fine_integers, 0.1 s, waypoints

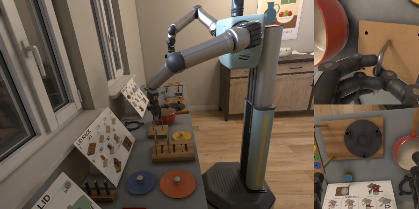R 439 -371 376, 0 0 -100, 0 100 0, 126, tips 0 -75 145, 23 74 147, 0 74 147, -23 74 147. L 569 10 106, 0 -35 -94, 0 94 -35, 0, tips 0 18 144, 23 6 136, 0 13 119, -23 6 135. Base. Camera 413 1145 686, 12 -92 -37, -99 -8 -11
43947,-37090,37629,0,-31397,-30,12610,0,-7531,14509,2303,7363,14674,0,7363,14674,-2303,7363,14674,56925,953,10622,-35,30910,-5595,0,0,1810,14392,2303,579,13573,0,1317,11907,-2303,577,13525,0,0,0

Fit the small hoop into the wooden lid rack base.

43932,-37045,37652,-1,-31407,-14,12610,0,-7528,14510,2303,7360,14675,0,7360,14675,-2303,7360,14675,56920,917,13470,-236,30933,-5591,22,0,-188,13448,2303,1183,13140,0,1773,11928,-2303,1281,13011,28,-50,-2
